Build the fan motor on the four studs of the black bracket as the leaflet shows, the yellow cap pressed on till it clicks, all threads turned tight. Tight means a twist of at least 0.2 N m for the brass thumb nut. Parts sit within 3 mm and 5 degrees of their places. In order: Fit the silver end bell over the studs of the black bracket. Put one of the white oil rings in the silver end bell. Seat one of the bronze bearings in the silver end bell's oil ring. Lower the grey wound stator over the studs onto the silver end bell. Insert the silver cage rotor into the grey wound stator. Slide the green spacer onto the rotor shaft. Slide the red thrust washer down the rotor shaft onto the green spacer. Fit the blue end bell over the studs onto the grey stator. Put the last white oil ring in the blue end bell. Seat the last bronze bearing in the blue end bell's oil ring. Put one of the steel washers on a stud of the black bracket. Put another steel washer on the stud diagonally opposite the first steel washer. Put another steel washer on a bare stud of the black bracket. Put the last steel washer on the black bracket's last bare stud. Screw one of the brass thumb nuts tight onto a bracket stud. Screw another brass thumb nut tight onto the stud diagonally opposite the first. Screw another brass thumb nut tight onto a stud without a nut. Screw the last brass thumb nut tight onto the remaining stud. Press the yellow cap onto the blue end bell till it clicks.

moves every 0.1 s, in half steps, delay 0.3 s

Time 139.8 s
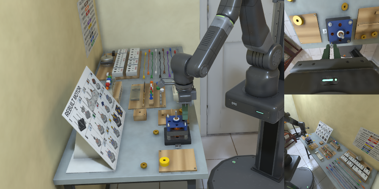C528 R526677523500600500502500600011e581550552

hold
R502514501
R502528501
R502528501
R501518503
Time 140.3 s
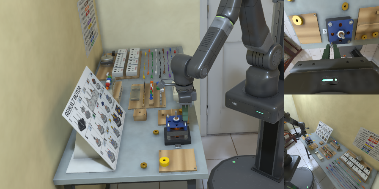C528 R526678523500600500502500600011e581550551

R501514503
R502516501
hold
hold
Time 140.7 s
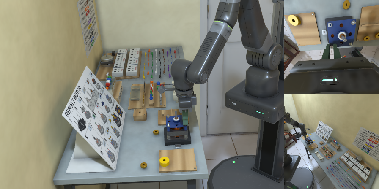C528 R526683523500600500502500600011e578553549

hold
R502500501500500500510
R502500501500500500506
hold
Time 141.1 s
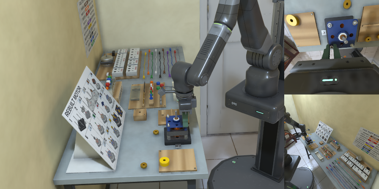C528 R526686523500600500502500600011e577554548

R502498501
hold
hold
hold
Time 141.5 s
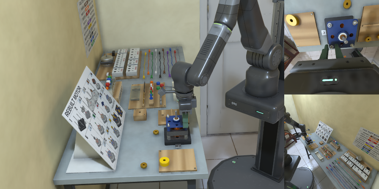C528 R526686523500600500502500600017e577554548

hold
R502476501
R502452501
R498438503
R489438507500496500517
R475452515500478500500
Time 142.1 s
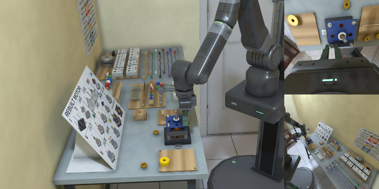C528 R526682523500600500502500600017e578553549

R459468522500458500500
R444484532500442500500
R430498540500432500500
R425514542500430500500
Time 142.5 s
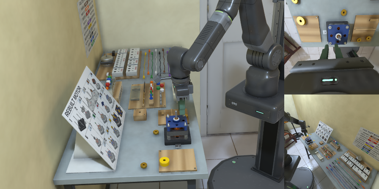C528 R522671525500600500490500600031e582548555

R427530541500430500500
R438548535499436502500
R451560529501446503500
R467560520501466503500
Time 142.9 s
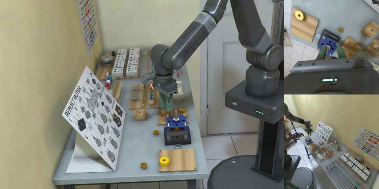C528 R506672534501600500443500582034e574551557

R482554510500484500500
R493552505
R499550502
R502542501
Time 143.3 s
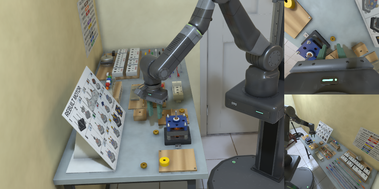C528 R496685539500600500419500558034e561560556

R502534501
R502520501
R503508499
hold
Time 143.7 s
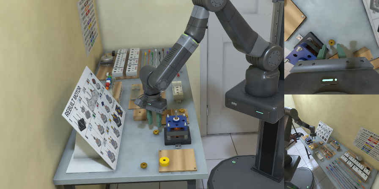C528 R495695540501600500418500557034e555566553

hold
R502498501
hold
R502502501
R503514502
R506526501
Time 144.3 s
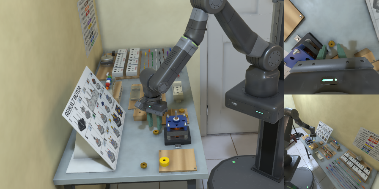C528 R495697540500600500418500557034e553568552

R504532500
R502528501
R502514501
hold
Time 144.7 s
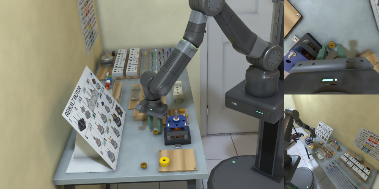C528 R496702540500600500418500557034e552569552

hold
R502498501499500502484
hold
hold
hold
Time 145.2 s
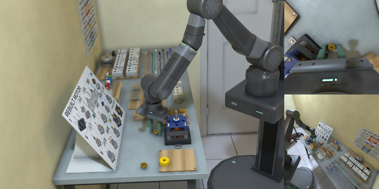C528 R496705540500600500418500557034e550572551

hold
hold
R503500499500500500492
hold
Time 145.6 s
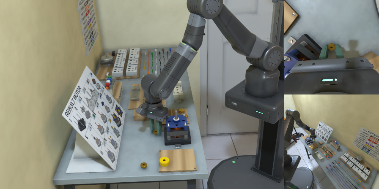C528 R496705540500600500418500557024e550571551

hold
R503478499
R503454499
R502440501
R503434502500498500500
R504424500500492500500
R509420501502482501500
R518430501502464501500
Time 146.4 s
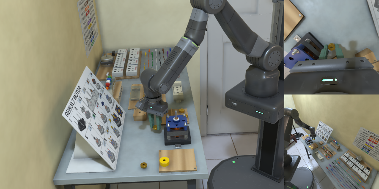C528 R496697540500600499418500557024e554567553

R525444501500446500500
R528458500500436500500
R531468499501434498500
R531474499501432498500
